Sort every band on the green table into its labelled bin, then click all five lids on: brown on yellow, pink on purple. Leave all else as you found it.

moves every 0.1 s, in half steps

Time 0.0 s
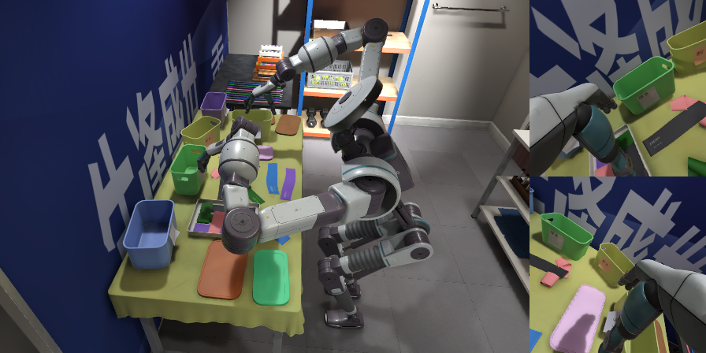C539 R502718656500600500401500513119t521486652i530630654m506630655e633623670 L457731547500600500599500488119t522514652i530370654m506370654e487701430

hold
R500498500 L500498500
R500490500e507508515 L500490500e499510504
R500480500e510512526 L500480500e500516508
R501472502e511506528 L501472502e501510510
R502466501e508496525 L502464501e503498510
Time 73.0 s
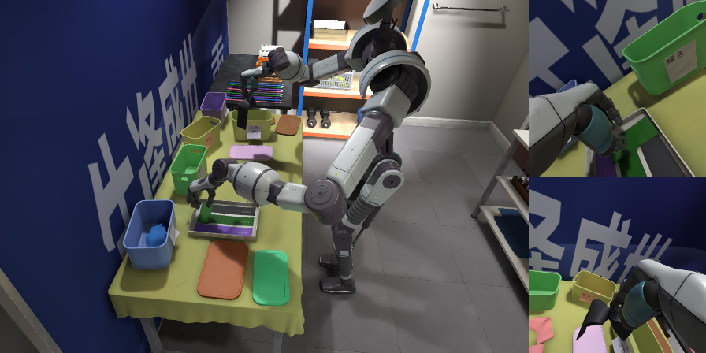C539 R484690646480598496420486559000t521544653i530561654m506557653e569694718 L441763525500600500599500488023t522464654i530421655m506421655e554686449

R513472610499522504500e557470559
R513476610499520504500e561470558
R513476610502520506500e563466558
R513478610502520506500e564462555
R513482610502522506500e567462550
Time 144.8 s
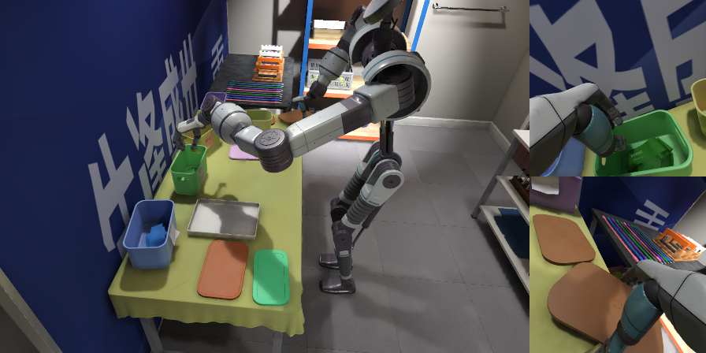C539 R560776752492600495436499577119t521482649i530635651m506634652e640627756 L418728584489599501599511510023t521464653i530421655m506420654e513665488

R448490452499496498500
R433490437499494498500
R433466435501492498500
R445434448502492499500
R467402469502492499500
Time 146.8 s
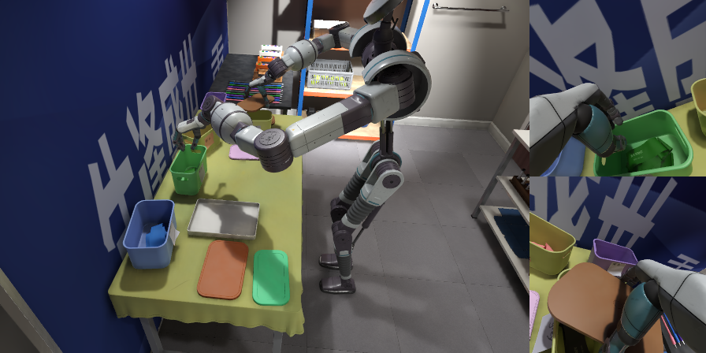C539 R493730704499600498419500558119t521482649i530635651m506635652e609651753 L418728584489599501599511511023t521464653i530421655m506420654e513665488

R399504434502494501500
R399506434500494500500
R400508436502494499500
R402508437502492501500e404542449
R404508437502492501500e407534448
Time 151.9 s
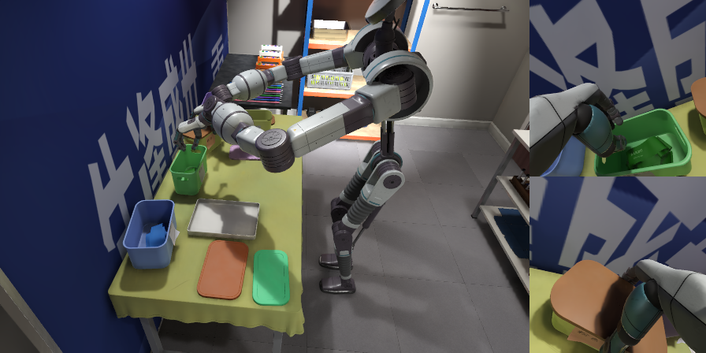C539 R424747658497600504413496550119t520485650i529637649m506635652e544679705 L419728583489599501599511510023t521464653i530421655m506420654e513665488

R497524505
R497508505
R497496503
R497484503
R499474502
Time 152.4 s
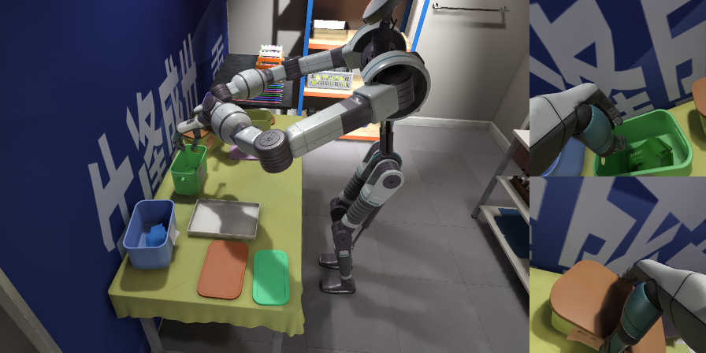C539 R424746659499600505413496550119t522485650i529637649m506635652e545679706 L418728584489599501599511510023t521464653i530421655m506420654e512665488

R498468501
R502480499
hold
R500502500
hold
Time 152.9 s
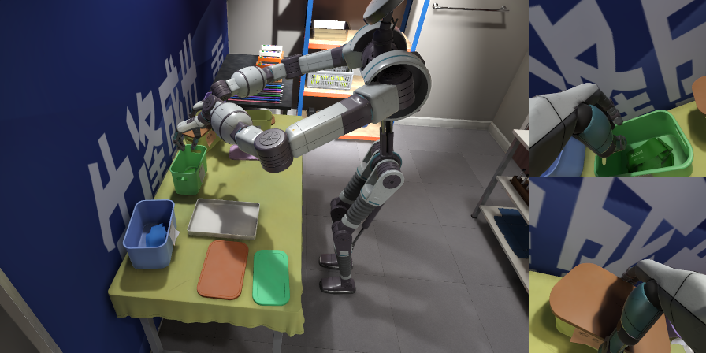C539 R424741659499600505413496550119t522485650i530638649m506635652e544678707 L418727584489599501599511511023t521464653i530421655m506420654e513665488

hold
Rt499533504
R504502499
hold
hold
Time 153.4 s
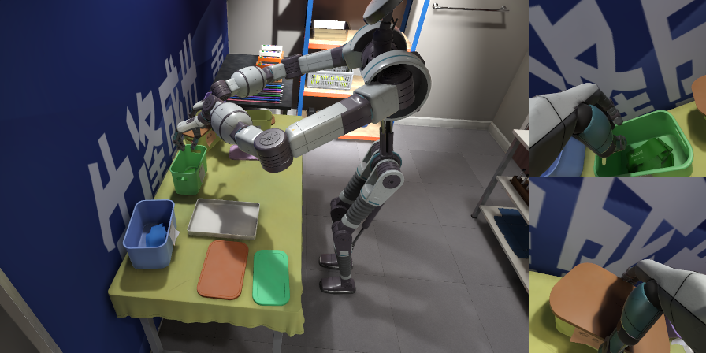C539 R424741659499600505413496550119t522485650i530638649m506635652e544678707 L418727584489599501599511510023t521464653i530421655m506420654e513665488

hold
hold
R502516499
R502528499
R502530499e501506496
R500520500t499525504i500479507m501489502
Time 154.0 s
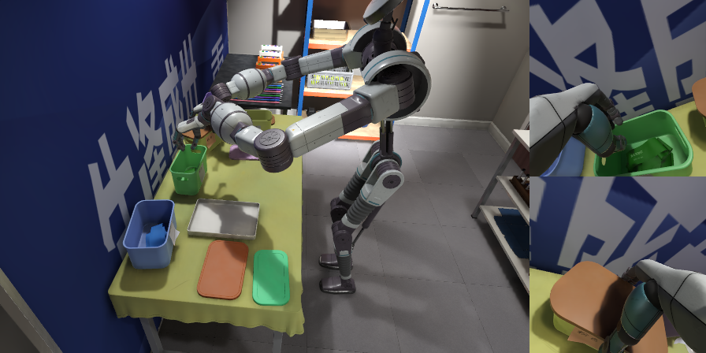C539 R424745659499600505413497550119t521485650i529638649m506635652e544679706 L418728584489599501599511510023t521464653i530421655m506420654e513665488

R500508500t500508502i500493503m500496501
R502504499t501500500i500499500m499500500
R501500498t501499499i500499500m500500499
R499494498t500499499m500500499
R500482500i501500500m500501499
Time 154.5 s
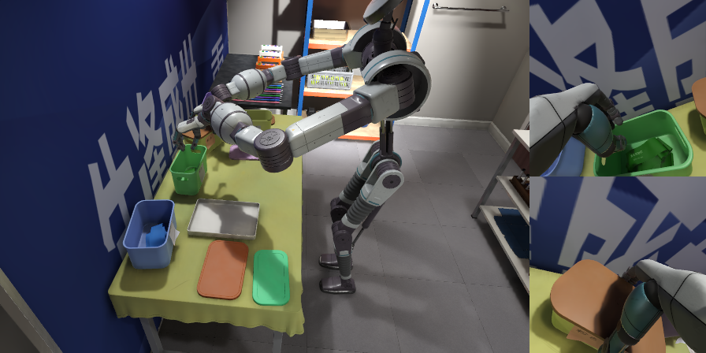C539 R424746659498600505413496550119t522483649i529640648m506637652e545679706 L418728584489599501599511510023t521464653i530421655m506420654e513665488

R500470500t499497498i501502498m500503497
R500452500t498492495i500505495m500507494
R500440500t499490494i500504496
R499440502t500493496i500502498m500504497e493472512
R500452500t501498499i500500501m500501500
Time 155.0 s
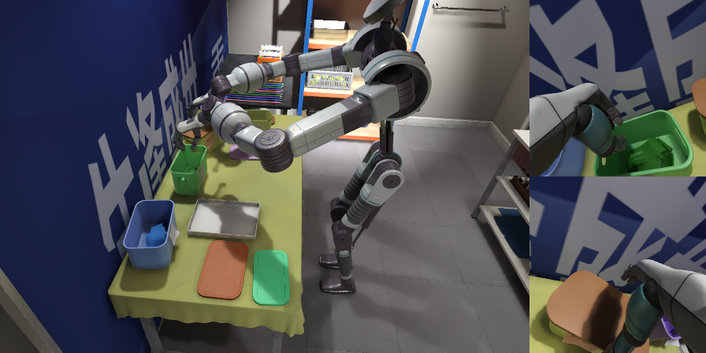C539 R424734659498600505413496550119t521473644i530644644m506644646e544674708 L418728584489599501599511510023t521464653i530421655m506420654e513665488

R501464498
R499468498i500499501
Rm500499500
R500494500
hold
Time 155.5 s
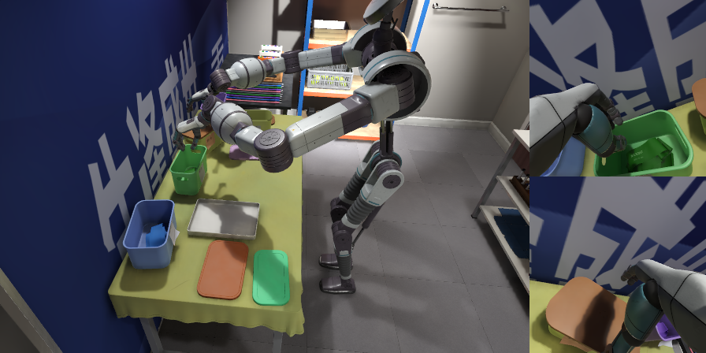C539 R424727659499600505413497550119t522474644i530643646m506643646e543672709 L418728584489599501599511511023t521464653i530421655m506420654e513665488

hold
hold
hold
R500500500
R498500501
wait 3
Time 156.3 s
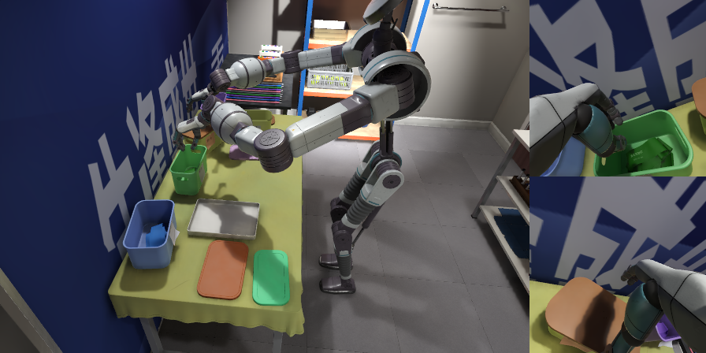C539 R423727659499600505413497550119t522474644i530643646m506643646e543672709 L418728584489599501599511510023t521464653i530421655m506420654e513665488

Lt500502500i500496500m500499500
Lt499520503i500474500m499486501
Lt499550497i500445491m499458497
R500500500 Lt500569483i500431479m500436487
Lt500561476i500450480m500436478
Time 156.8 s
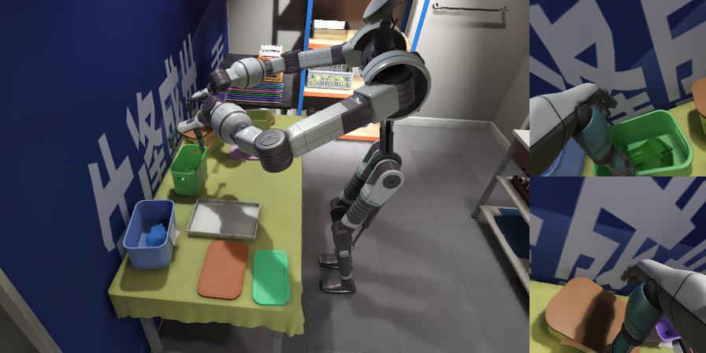C539 R423727659499600505413497550119t522474644i530643646m506643646e543672709 L418728584489599501599511510119t521520648i530360643m505370649e513665488

Li500470482
Lt500514489i500488491m500480487
Lt501505494
hold
Lt500501498
hold
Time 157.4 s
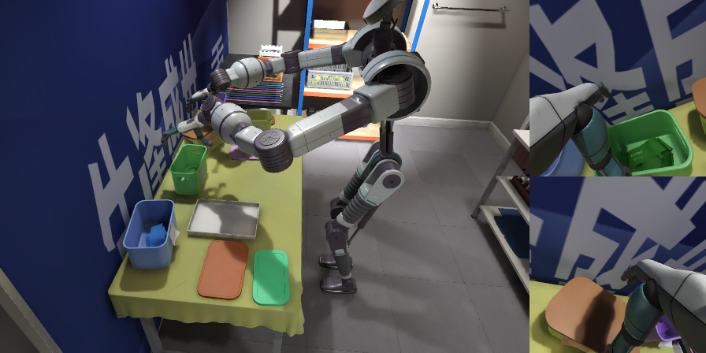C539 R423727659499600505413497550119t522474644i530643646m506643646e543672709 L418728584489599501599511510119t522545630i530340630m505340632e513665488

B500503500
B500507500
B500512500
B500517500
B500522500
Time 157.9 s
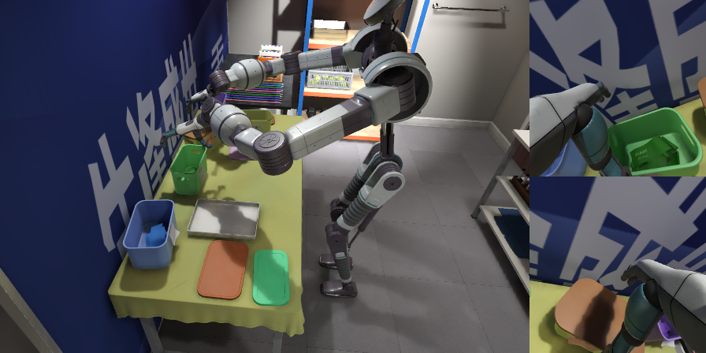C539 R423727654499600505413497550119t522474644i530643646m506643646e543672705 L417728579489599501599511510119t521545630i530340630m505340632e512665484

B500527500
B500530500
B500533500
B500535500
B500537500
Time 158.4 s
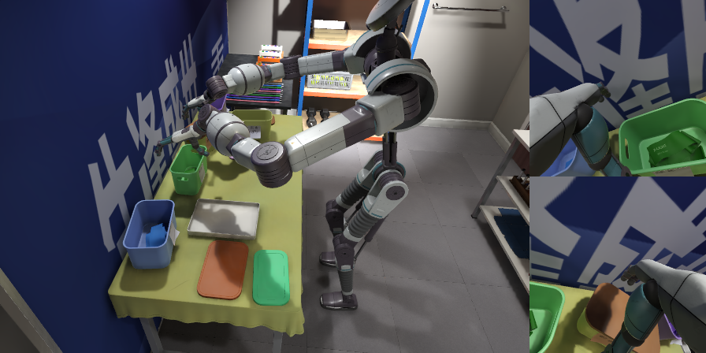C539 R421727637499600505413497550119t522474644i530643646m506643646e541672689 L416728562489599501599511511119t521545630i530340630m505340632e511665468

B500539500
B500540500
B500540500
B500539500
B500537500
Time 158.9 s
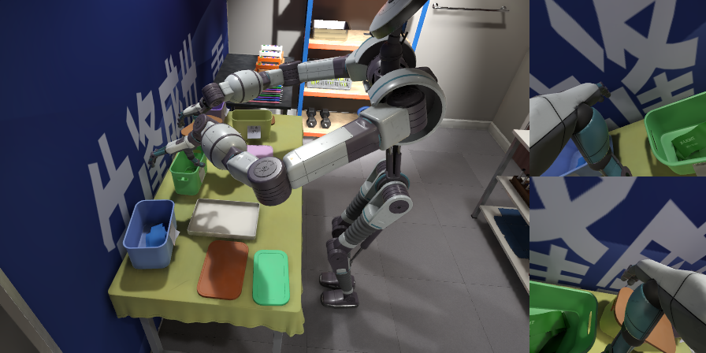C539 R420727617499600505413497550119t522474644i530643646m506643646e539672669 L414728541489599501599511511119t521545630i530340630m505340632e509665448

B500535500
R501500502 B500533500
B500530500
B500527500
B500522500
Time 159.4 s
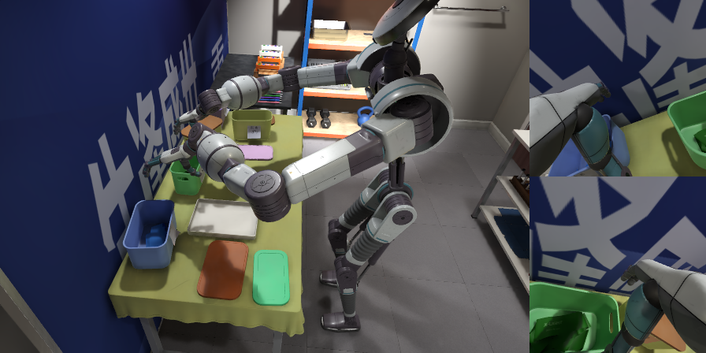C539 R418727601499600505413496550119t522474644i530643646m506643646e538672653 L412728526489599501599511511119t521545630i530340630m505340632e507665432

B500518500
B500513500
B500508500
hold
hold
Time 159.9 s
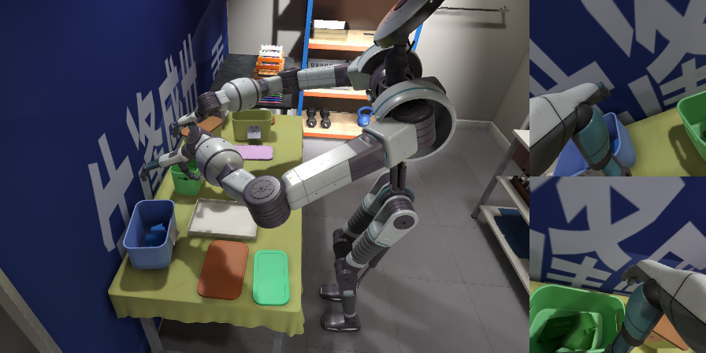C539 R418727596499600505413496550119t522474644i530643646m506643646e537672647 L412728521489599501599511511119t521545630i530340630m505340632e507665426

hold
hold
hold
hold
hold
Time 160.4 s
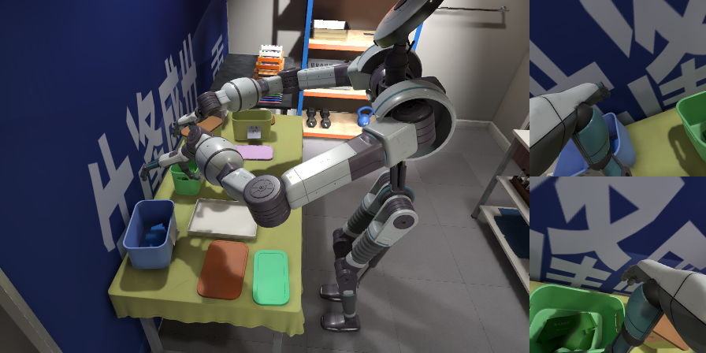C539 R418727597499600505413497550119t522474644i530643646m506643646e537672647 L412728521489599501599511511119t521545630i530340630m505340632e507665426

hold
hold
R505502526500504500500t500501501i500498501m500499501 L517506487t500497502i500502502m500503502
R511502551500508500500t500502501m500499500 L536514472t500494505i500505506m500506506
R520502584500512500500t500510504i500493503m500497501 L558526453499502498500t500492509i500509509m500509509
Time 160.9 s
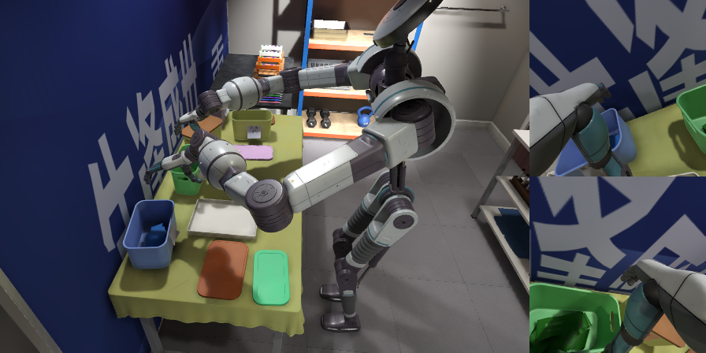C539 R419728603499600505415497553119t522475645i530641646m506642647e539672649 L416730518489599501599511510119t521541633i530343634m505343635e509666423

R524502599498514501500t500501501i500499500m500500501e542490549 L574528445t500489510i500511510m500511510e539508428
R526504613498516501500t500506503i500496502m500498501e545486552 L583534439499504496500t500488509i500512509m500511509e547506421
R527504615500516500500t500512503i500493502m500495501e546488548 L584534436t500489507i500506505m500506505e550504423
R527504617500516500500t500498498i500502499m500499500e545490544 L584538436499502496500i500506504m500506504e554506423
R529506615500518500500t500493497m500502500e544490542 L584536436501502496500i500505503m500504503e555504425
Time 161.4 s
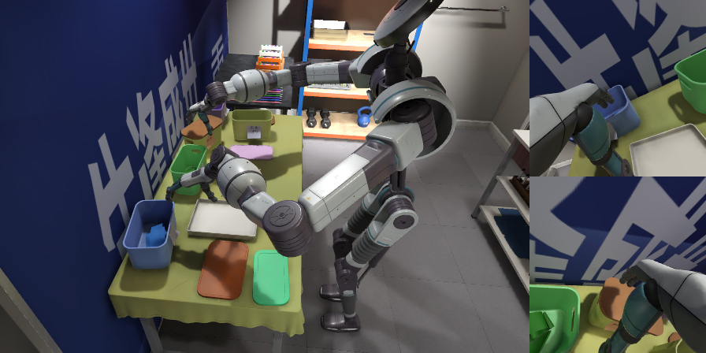C539 R426729632499600504423497564119t522483648i529636648m506639648e550669661 L438738502490600501599510508119t521526645i530356645m505356646e521668403

R530504614500518500500i500507498m500503500e544488542 L584536436501504496500t500501500i500505502m500503501e558502429
R534504613500516500500e546486540 L584534434499504496500t500510494i500500501m500501500e560498430
R536500612500516500500e548486539 L586536436t500506496i500500501m500501501e561496434
R540500611500518500500e549486537 L584534436499502496500t500499500
R544504610500518500500e549486535 L584538436t500496502
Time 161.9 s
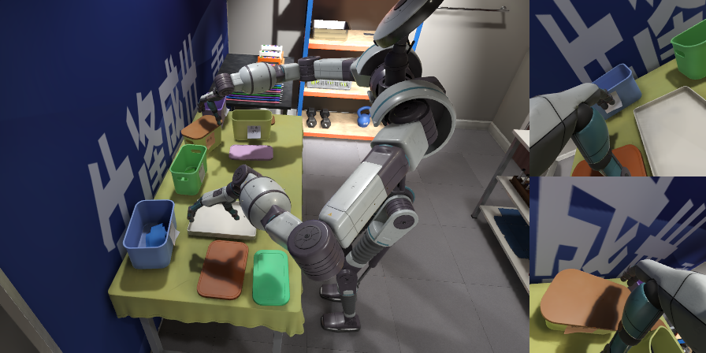C539 R435729661500600504434497575119t522475645i530641647m506641648e562666672 L460747486492600500600508505119t521529643i530359647m506358648e536668385

R548504609500516500500e551484534 L582534437499502496500t500495502
R549500607500516500500e552482534 L584534436499504496500t500493503i500505502m500503501
R553502606500518500500e552482532 L584536436t500499501i500501500m501500500
R555500605500518500500e551482530 L584536436499502496500t501499501
R555498603500516500500e551480528 L584536436499502496500t500501500i500497499m500499499
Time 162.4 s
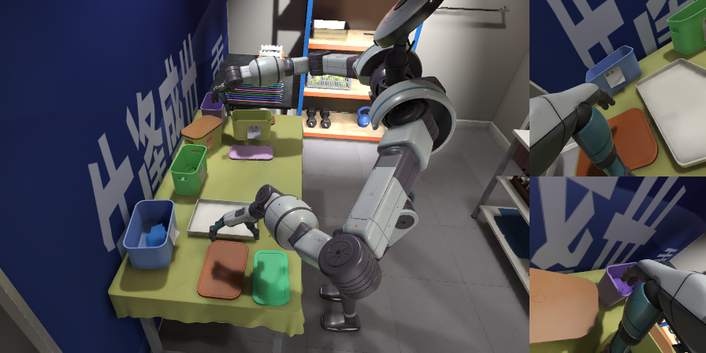C539 R448729688500600503446497584119t522475645i530641647m506641648e576661680 L481755469494600500600506503119t522525646i530360647m506359648e554664371

R555500603500516500500e548480526 L582534437499502496500
R557502605500516500500e545480523 L584536436i500499500
R557500605500518500500e543480522 L584536436499504498500
R555496603501518502500 L582532437499504498500
R558506602500518500500 L581536439501504496500
